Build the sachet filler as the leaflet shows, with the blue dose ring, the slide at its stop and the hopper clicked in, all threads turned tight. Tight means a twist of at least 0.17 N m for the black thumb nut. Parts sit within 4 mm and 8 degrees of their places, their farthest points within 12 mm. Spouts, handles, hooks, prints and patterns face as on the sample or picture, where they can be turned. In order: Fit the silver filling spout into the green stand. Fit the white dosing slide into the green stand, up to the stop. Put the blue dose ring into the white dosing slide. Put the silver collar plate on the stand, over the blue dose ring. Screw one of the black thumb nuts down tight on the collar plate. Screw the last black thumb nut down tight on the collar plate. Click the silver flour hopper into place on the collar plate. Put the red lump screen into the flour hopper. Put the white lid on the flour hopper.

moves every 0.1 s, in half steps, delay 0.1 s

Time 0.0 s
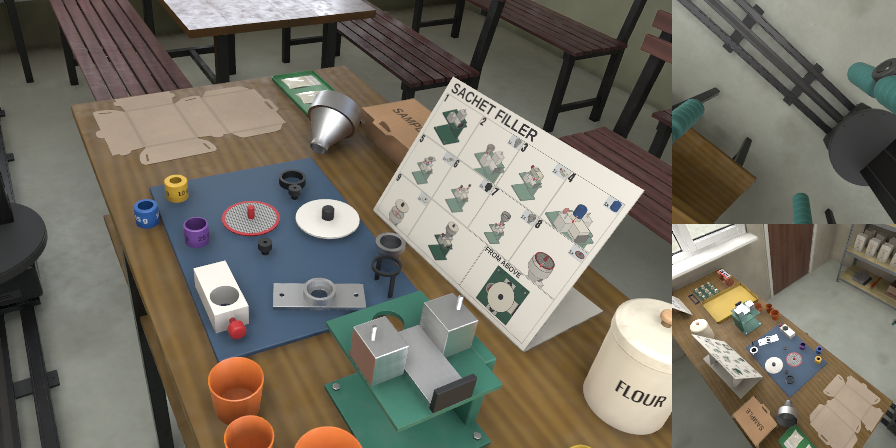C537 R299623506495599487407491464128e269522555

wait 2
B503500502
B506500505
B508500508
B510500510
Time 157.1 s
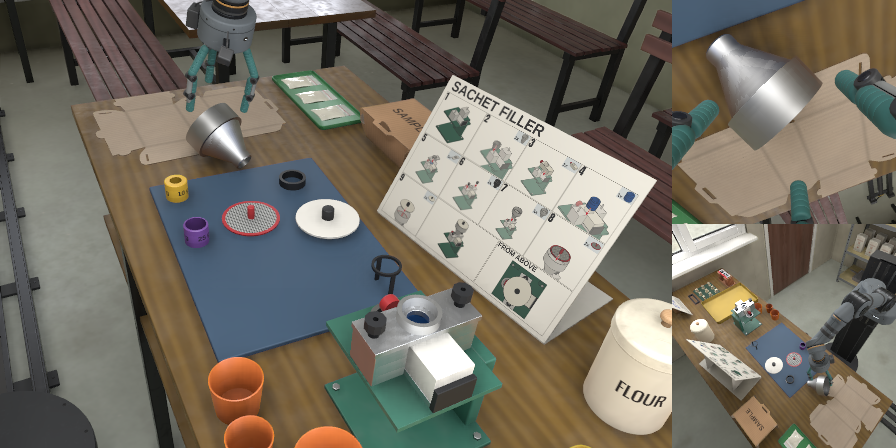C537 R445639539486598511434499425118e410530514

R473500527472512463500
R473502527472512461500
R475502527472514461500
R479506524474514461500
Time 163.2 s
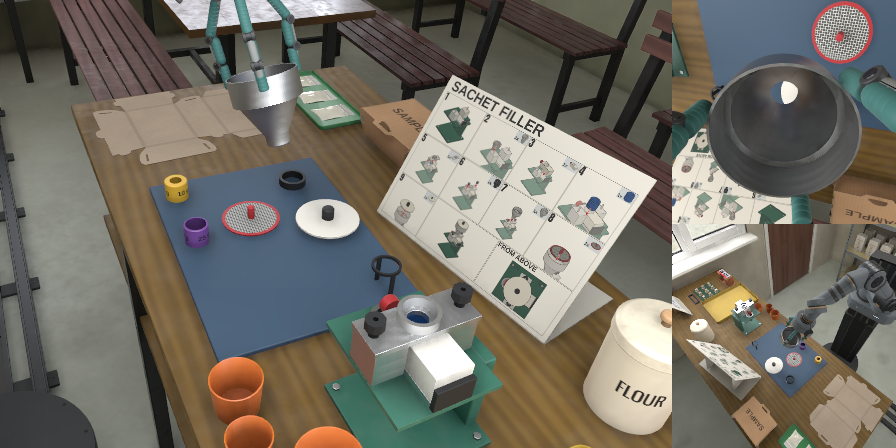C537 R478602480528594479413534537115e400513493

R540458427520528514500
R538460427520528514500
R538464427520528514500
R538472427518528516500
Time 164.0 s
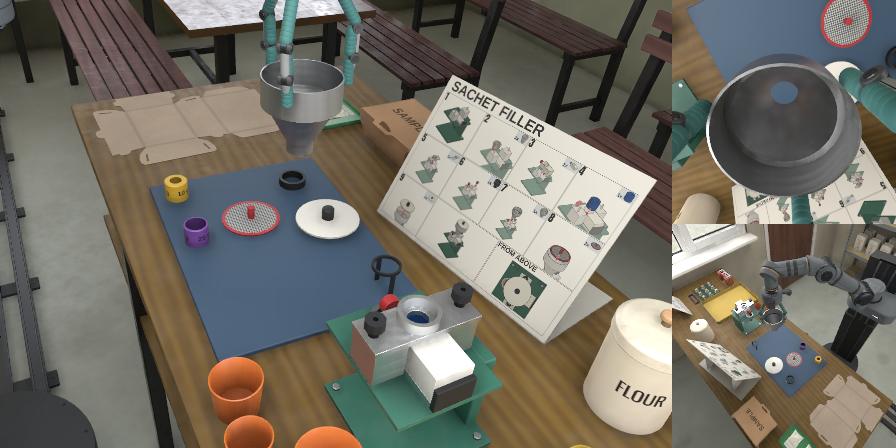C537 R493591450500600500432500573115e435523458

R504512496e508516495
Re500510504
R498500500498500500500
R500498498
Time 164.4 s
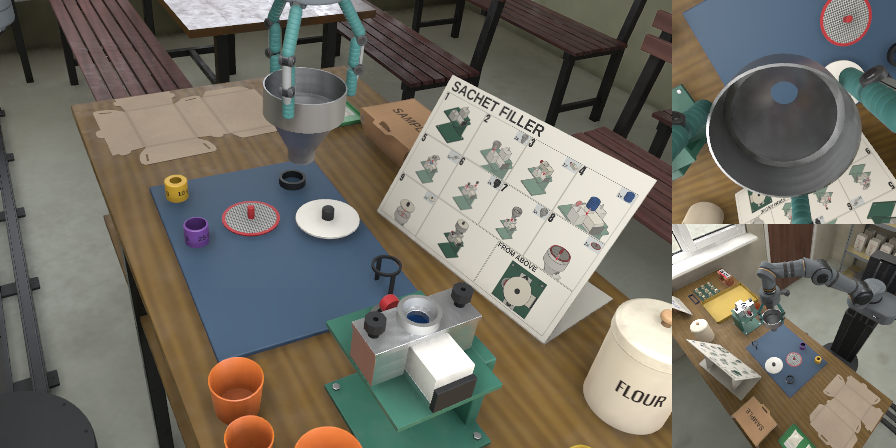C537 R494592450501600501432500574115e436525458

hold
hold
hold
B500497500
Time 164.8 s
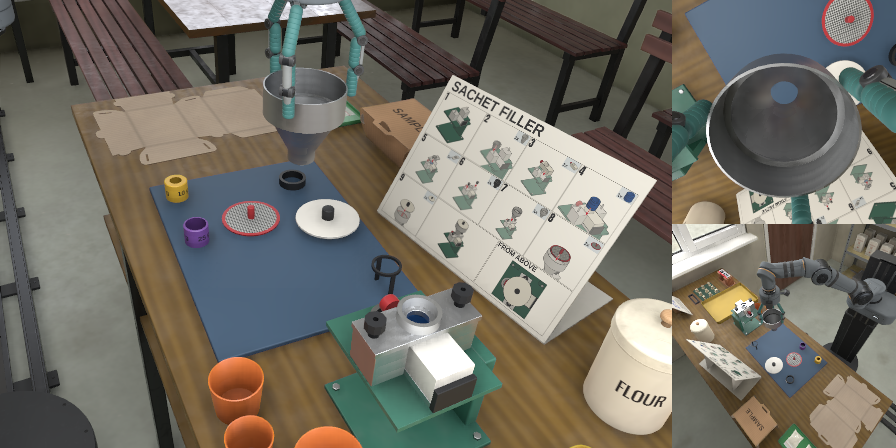C537 R494592449500600500432500574115e436525458

B500489500
B498479500
B497468500
R501500492502500502500 B497457499
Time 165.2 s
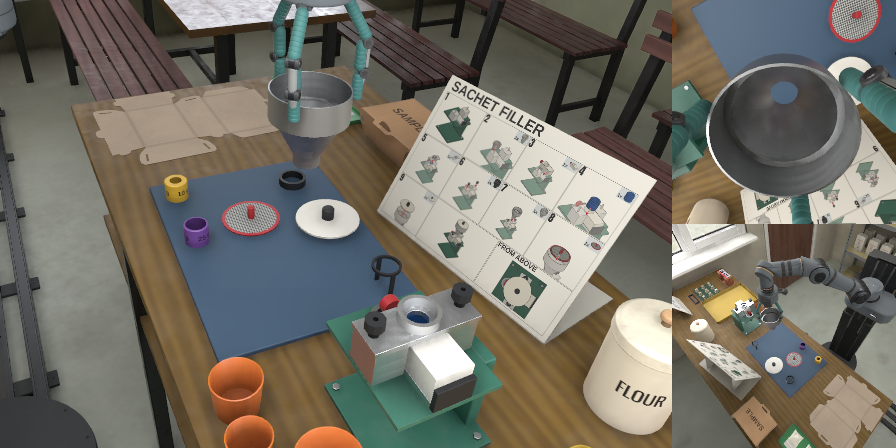C537 R496592445501600500432501574115e438525454

B496449499
B496442500
B495438500
B494435499
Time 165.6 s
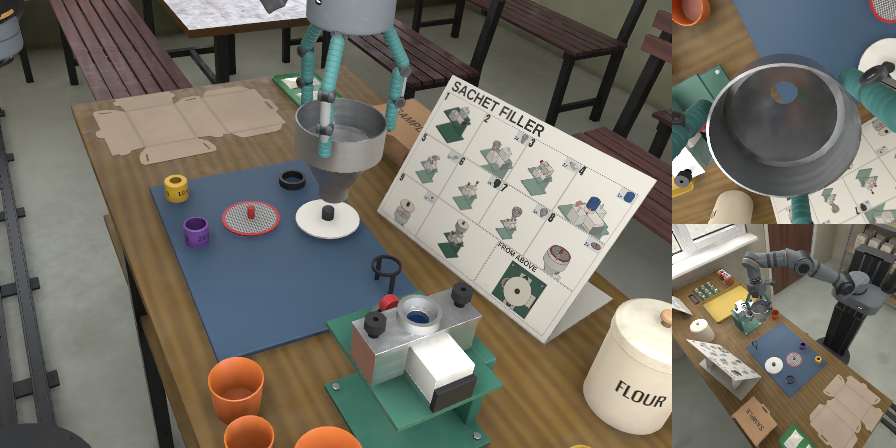C537 R509592420500600501432500574115e451526428

B495435499
B496437500
B496441500
R498500504 B496446499
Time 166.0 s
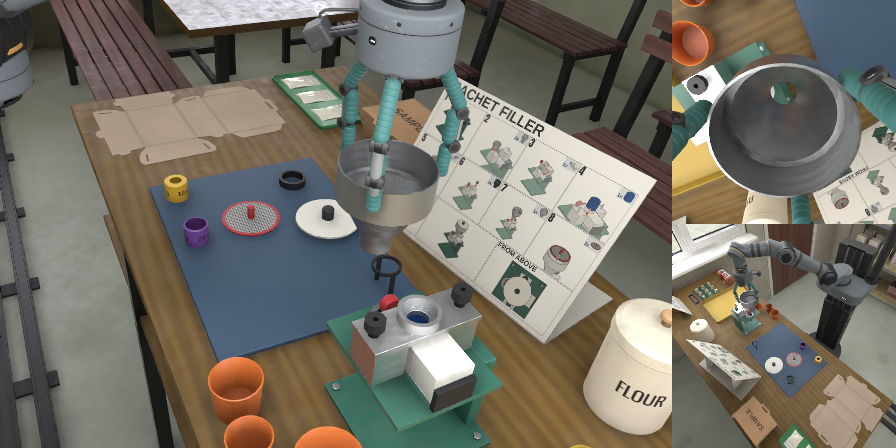C537 R522592394500600501433499574115e464526402

B496452499
B497461500
B498471500
B498482500
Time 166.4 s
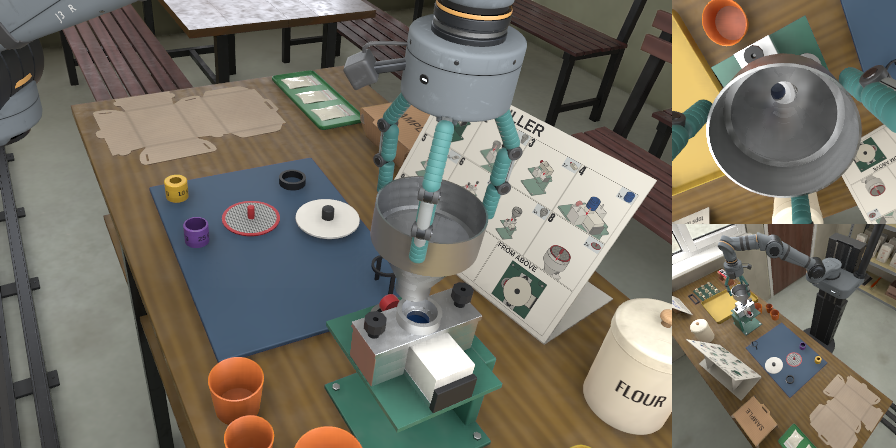C537 R529592378500600501433499574115e471526389

hold
hold
hold
hold
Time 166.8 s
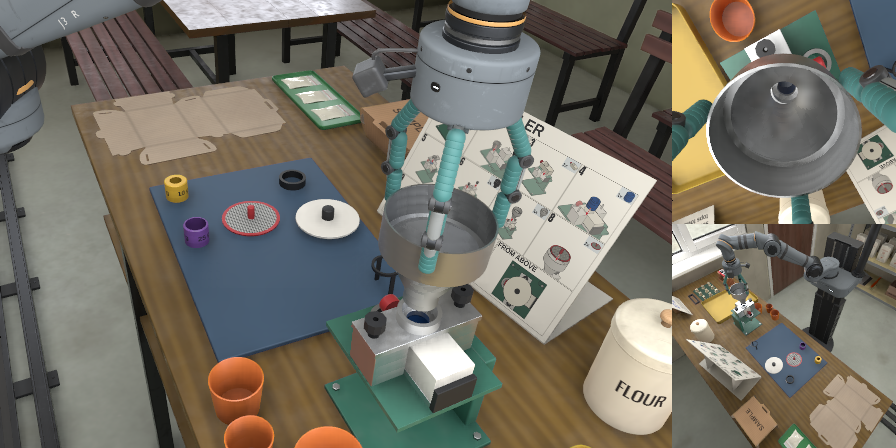C537 R530592377500600501433500574115e473526385

hold
hold
hold
hold
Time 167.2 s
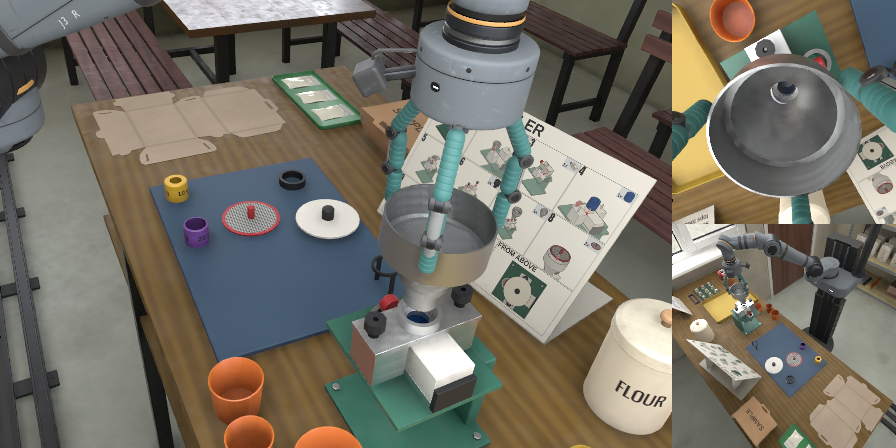C537 R530592376500600501433499574115e473526385

R499504506500500496500
R499510508497500494500
R499514506497500494500
R498518502
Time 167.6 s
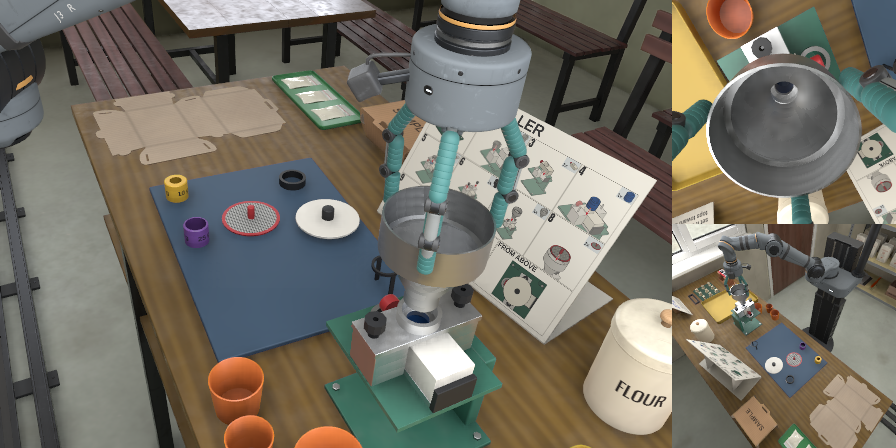C537 R530594378503600500433502574115e470525388

R500518498
R502514498
R500508500
R500502502
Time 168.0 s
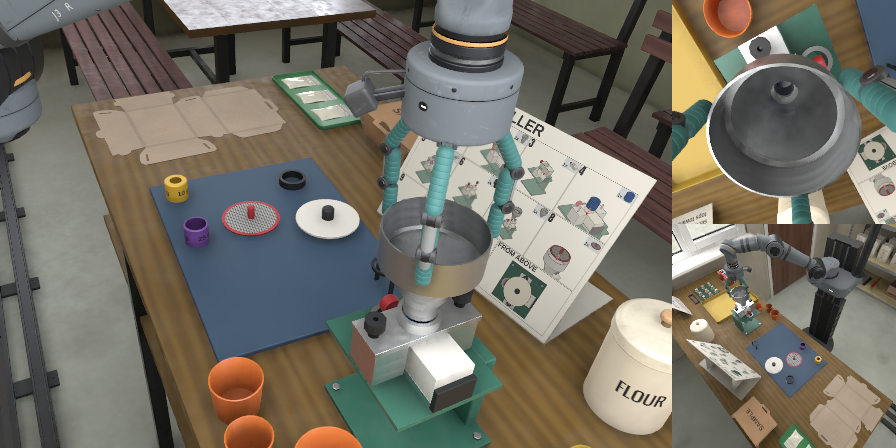C537 R530598378503600500433502574115e470526388

R498500502
R496500500
R496500498
R498500498
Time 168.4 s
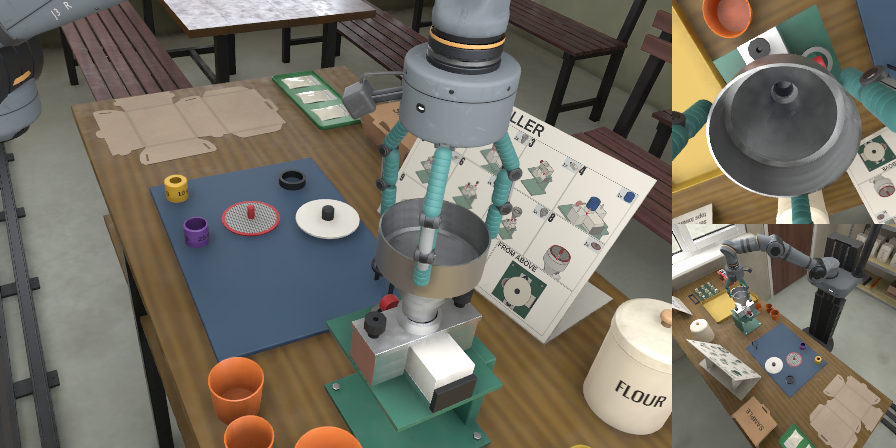C537 R530598378504600500433503574115e469525389

R502500498500500502500
R504502498
R502508498
R498514502
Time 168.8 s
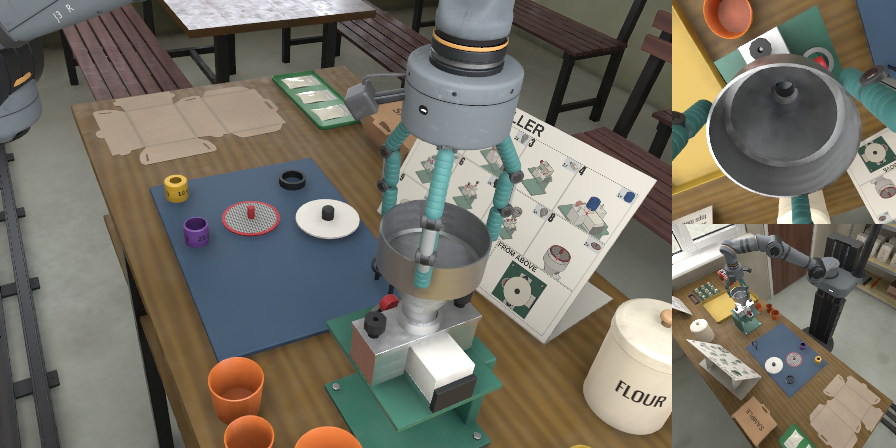C537 R531599377503600500433502574115e471526388

R496514504
R498510502
hold
hold
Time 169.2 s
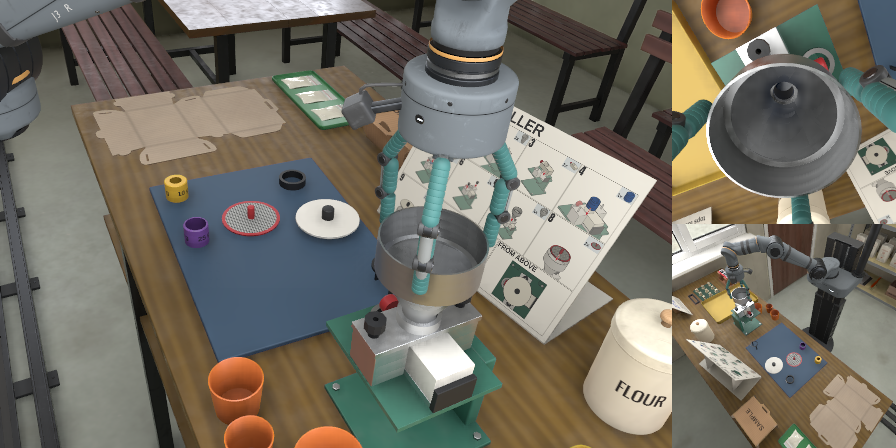C537 R530601378503600500433502574115e470527389

R500512500
R500520500
R498526500
R498530500
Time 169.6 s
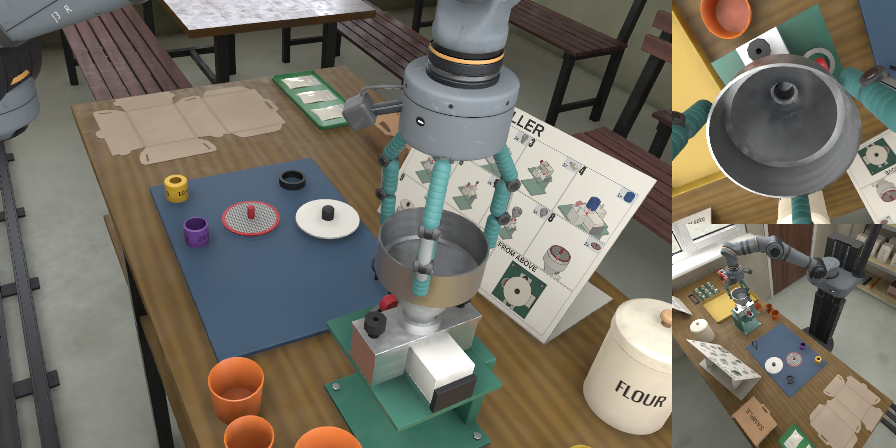C537 R530601378504600500433503574116e470527389

R498530500
hold
hold
hold
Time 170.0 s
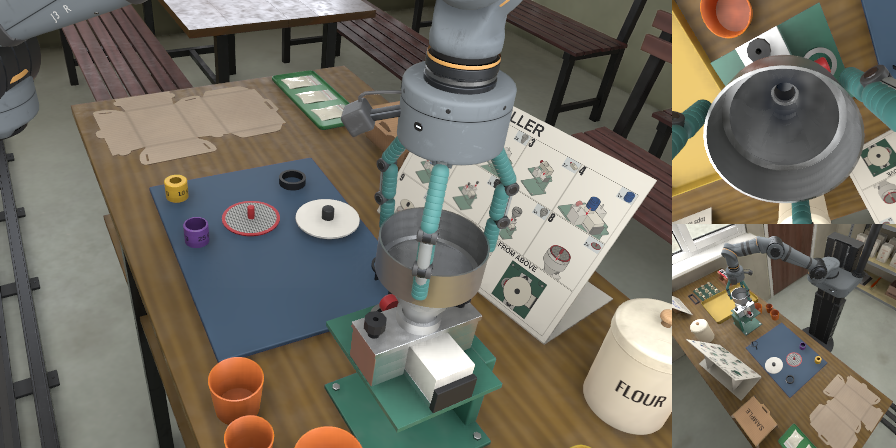C537 R530602378504600499433503574116e470527389

R498514500
R498506500
R498500500
R498494500
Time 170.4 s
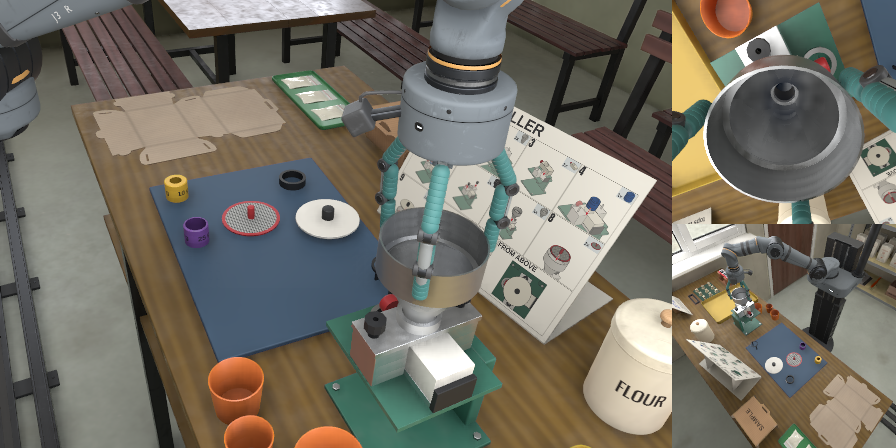C537 R530602378504600499433503574115e470527389

hold
hold
R498492500
R498490500
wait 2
R498490500500500500511
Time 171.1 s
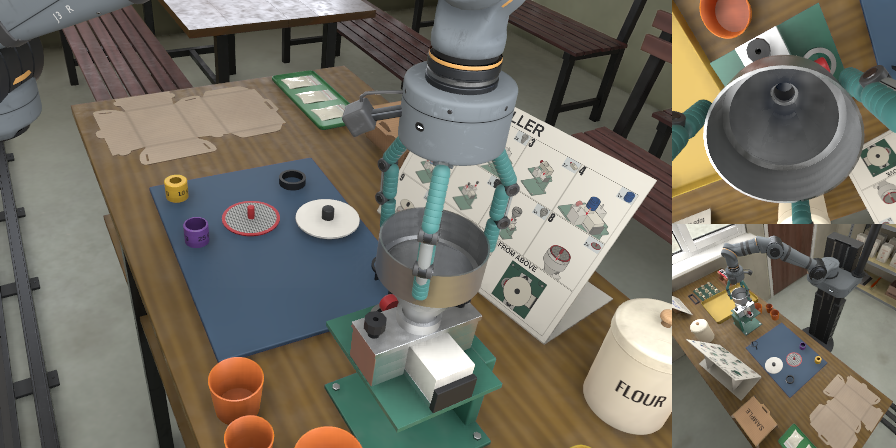C537 R530602378503600499433503574115e470527389

hold
hold
hold
hold
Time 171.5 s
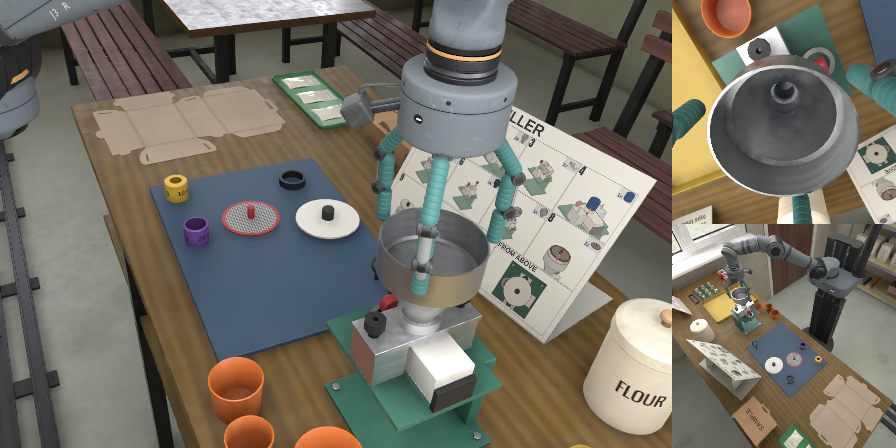C537 R530601378504600499433503574126e470526389

hold
hold
hold
R500494500
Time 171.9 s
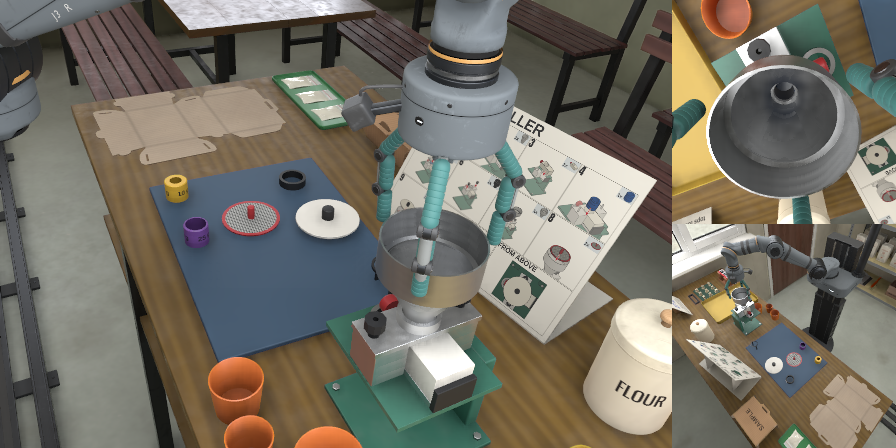C537 R530601378503600499433503574126e470526389

R500484502
R500472502
R498464500
R498466498
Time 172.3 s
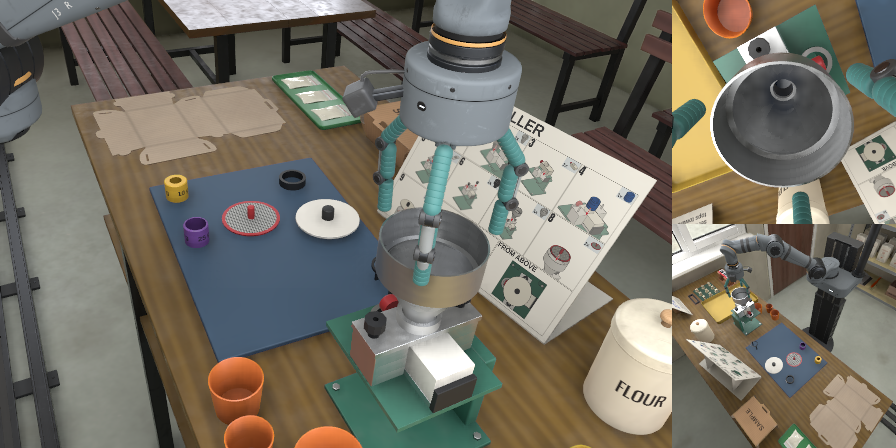C537 R530595378503600499433503574126e470524388

R500476500
R500486500
R500494500
hold
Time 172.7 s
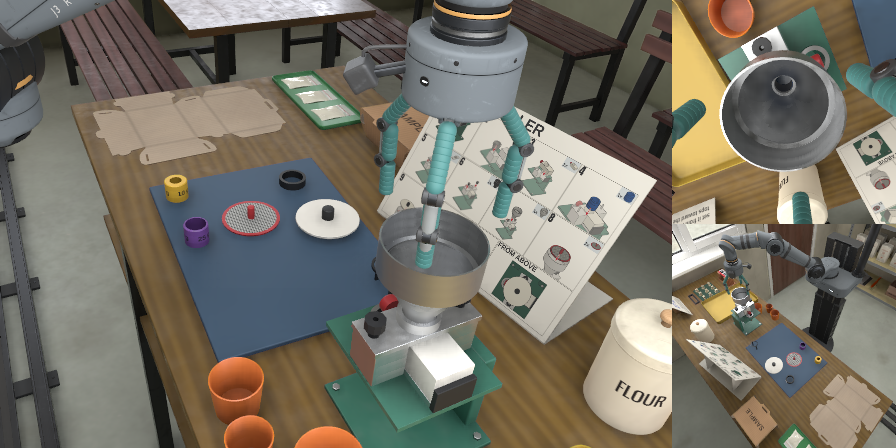C537 R530592378503600499433503574126e470523388

hold
hold
R496482504500498498460
R491464513500494496460
R480466534495486492460
